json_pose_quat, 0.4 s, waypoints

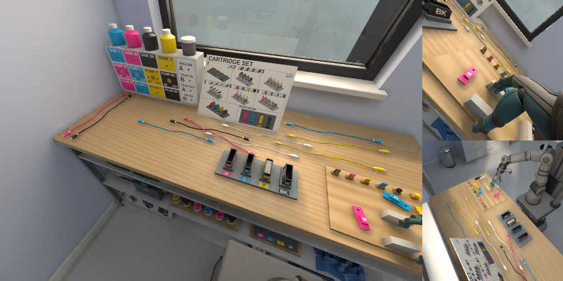R 304 -257 65, 0 0 -100, 100 5 0, 72, tips 13 -3 104, 21 81 106, 6 82 105. Base. Camera 14 187 553, 65 25 -72, 36 -93 0
{"arm": {"position": [0.304, -0.257, 0.065], "rotation": [0.000, -0.688, -0.726, -0.002], "gripper": 0.072, "thumb": [0.013, -0.003, 0.104], "index": [0.021, 0.081, 0.106], "middle": [0.006, 0.082, 0.105]}, "base": [0.000, 0.000, 0.000]}

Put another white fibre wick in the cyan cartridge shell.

{"arm": {"position": [0.304, -0.257, 0.063], "rotation": [0.000, -0.688, -0.726, 0.000], "index": [0.021, 0.081, 0.105]}}
